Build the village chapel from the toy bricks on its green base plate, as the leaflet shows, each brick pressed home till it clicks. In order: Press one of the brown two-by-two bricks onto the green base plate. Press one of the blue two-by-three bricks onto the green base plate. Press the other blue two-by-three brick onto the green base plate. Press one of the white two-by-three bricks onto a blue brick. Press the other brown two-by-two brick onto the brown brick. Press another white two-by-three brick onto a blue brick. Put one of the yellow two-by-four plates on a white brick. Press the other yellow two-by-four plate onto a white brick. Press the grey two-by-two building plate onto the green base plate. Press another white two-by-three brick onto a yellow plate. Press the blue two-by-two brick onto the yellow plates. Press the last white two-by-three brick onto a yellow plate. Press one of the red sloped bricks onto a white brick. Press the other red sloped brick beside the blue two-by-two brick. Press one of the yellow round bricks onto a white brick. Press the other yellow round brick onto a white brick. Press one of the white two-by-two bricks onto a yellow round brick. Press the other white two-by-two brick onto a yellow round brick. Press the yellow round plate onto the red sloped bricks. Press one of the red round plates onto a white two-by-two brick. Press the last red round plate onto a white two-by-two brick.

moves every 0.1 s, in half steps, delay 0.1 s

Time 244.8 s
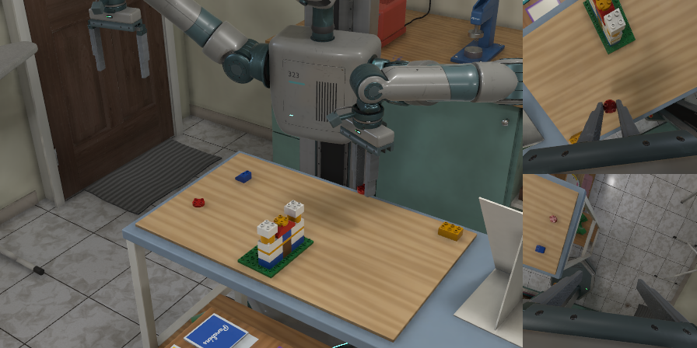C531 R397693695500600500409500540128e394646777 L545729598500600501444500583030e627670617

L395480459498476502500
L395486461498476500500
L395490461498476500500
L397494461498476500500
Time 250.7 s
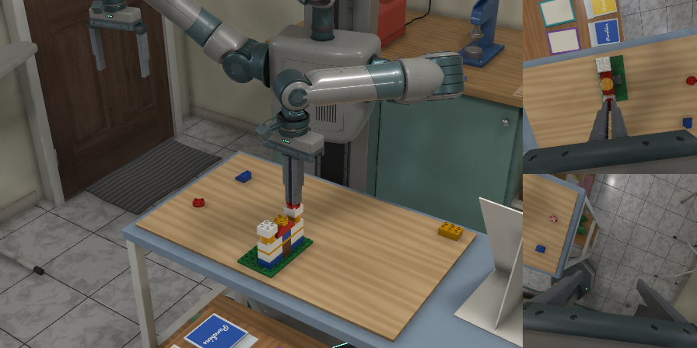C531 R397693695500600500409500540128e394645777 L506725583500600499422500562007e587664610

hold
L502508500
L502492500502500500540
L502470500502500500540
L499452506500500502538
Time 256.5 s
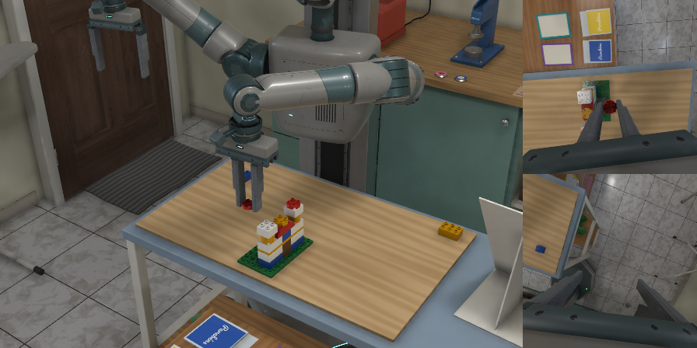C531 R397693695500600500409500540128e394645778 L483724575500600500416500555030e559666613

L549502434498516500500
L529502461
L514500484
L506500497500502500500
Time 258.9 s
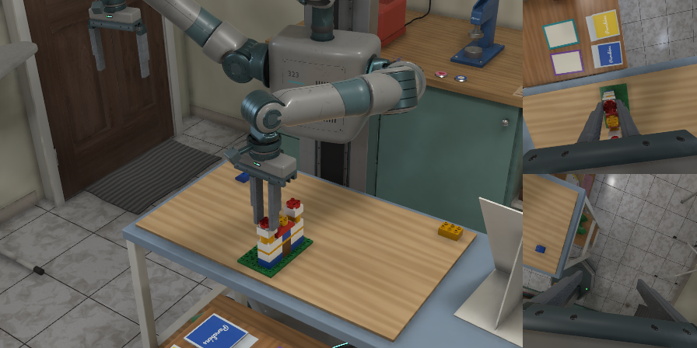C531 R397693695500600500409500540128e394645777 L491728564499600500422500562030e563671610

hold
L502520500
hold
hold
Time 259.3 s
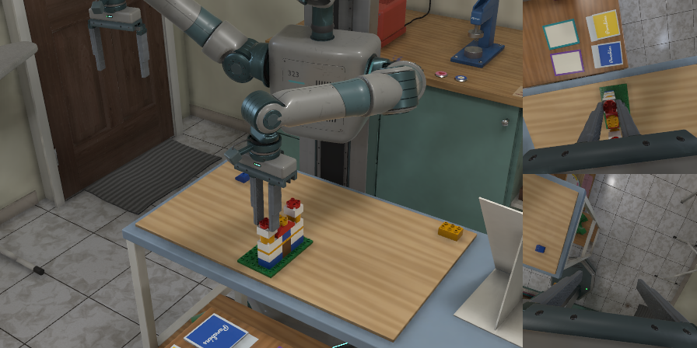C531 R397693695500600500409500540128e394645777 L491728564500600500422500562030e563671610

L502510500
L502502500500500500514
L502500500500500500507
L504498499
L504480501
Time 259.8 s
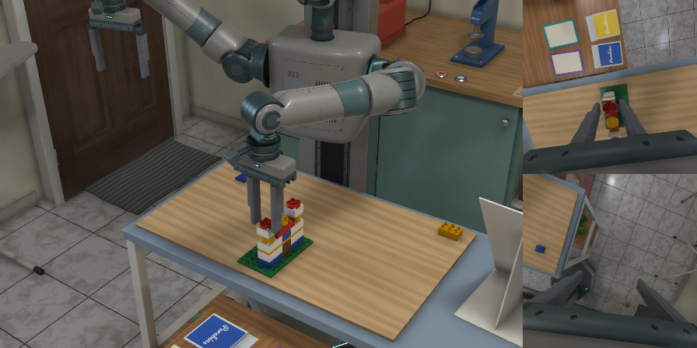C531 R397693695500600500409500540128e394645777 L491729564500600500422500562037e562672610

L505466503
L503470504
hold
hold
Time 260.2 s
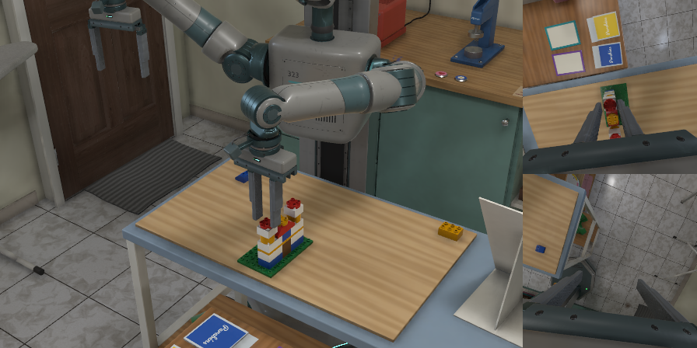C531 R397693695500600500409500540128e394645778 L491724564500600500422500562037e562670611

hold
L502498502500500500471
hold
hold
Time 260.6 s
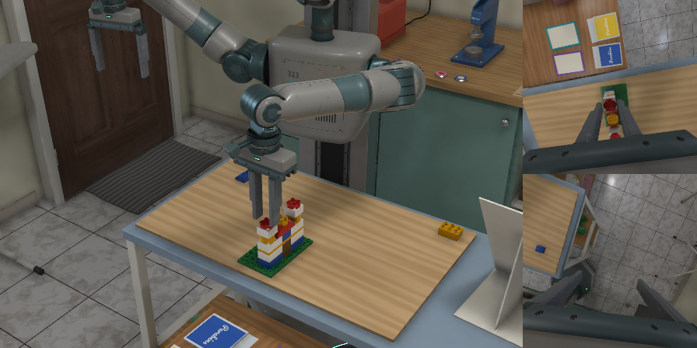C531 R397693695500600500409500540128e394645778 L491724564500600500422500562019e562670611

hold
L504500501
L504504501
L504510501e496502501
L502518502
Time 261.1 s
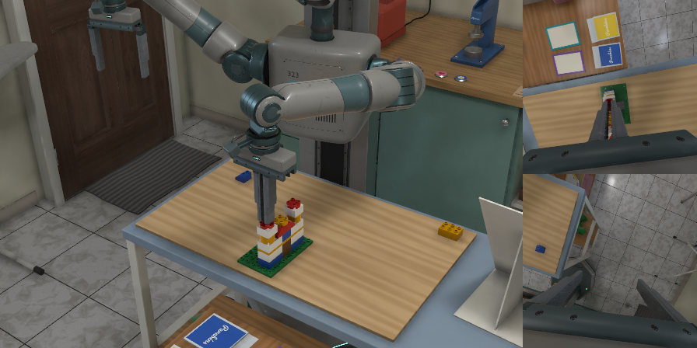C531 R397693695500600500409500540128e394645778 L491724564500600500422500562007e562670611

L502522502
L502522502
hold
hold
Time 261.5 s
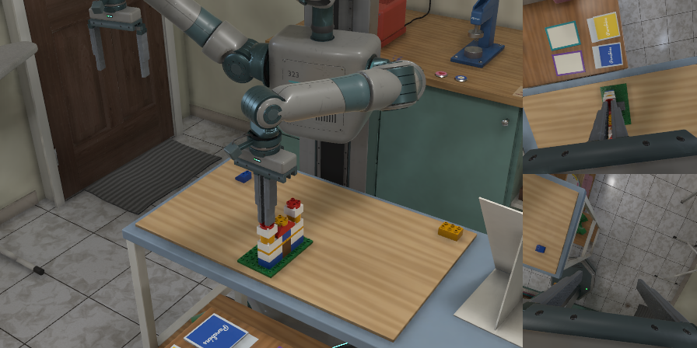C531 R397693695500600500409500540128e394645777 L491725564499600499422500562007e562669611

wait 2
L502508502
L502490502502500500540
L502464502500500500540
L504434501500500500540
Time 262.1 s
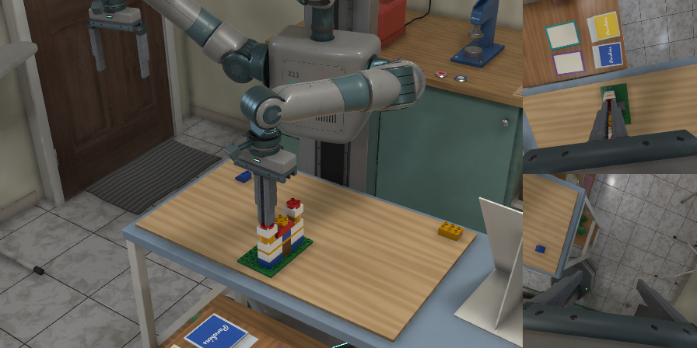C531 R397693695500600500409500540128e394646777 L491725564500600500422500562007e562670611

L521408503500500500513
L543400502
L571414500
L590436497
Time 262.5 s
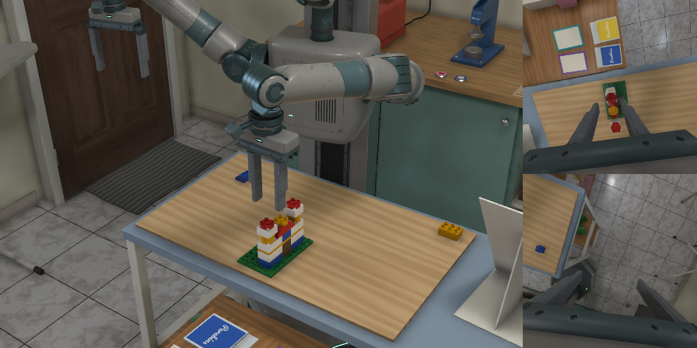C531 R397693695500600500409500540128e394646778 L493714564500600500422500562050e560664614

L593464498
L579486498
L547496501
L520500501
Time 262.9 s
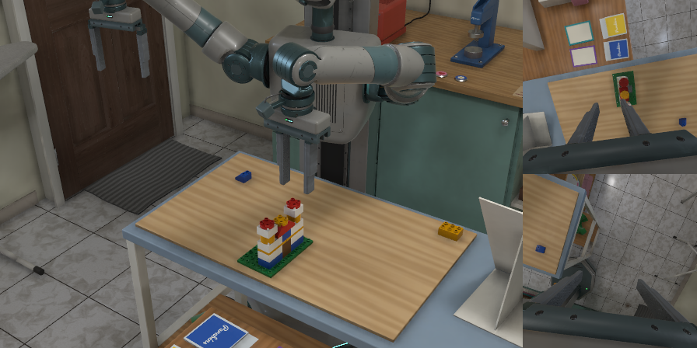C531 R397693695500600500409500540128e394645777 L509703563500600500422500562050e574659614

hold
hold
hold
hold
